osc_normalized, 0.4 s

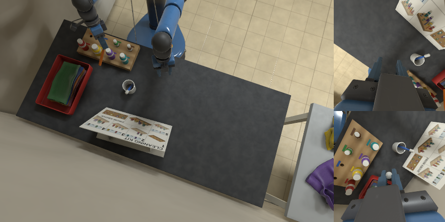R 560 -133 276, 33 17 -93, 75 56 36, 16. L 660 188 277, 15 5 -99, 32 -95 0, 41. Base. Camera 1008 255 1188, -17 -3 -98, -15 99 0

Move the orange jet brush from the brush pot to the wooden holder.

[-0.145, -0.210, 0.023, 0.074, -0.093, -0.425, 0.99, 0.000, 0.000, 0.000, 0.000, 0.000, 0.000, 0.14, 0.000, 0.000, 0.000]
